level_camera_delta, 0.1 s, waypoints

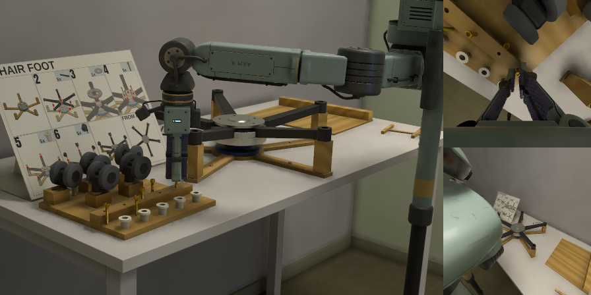R -81 450 1440, 0 100 0, -4 0 100, 7. Base. Camera 513, 1 26 96, 100 -3 0

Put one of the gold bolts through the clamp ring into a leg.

R502470504501501499501 B500500500
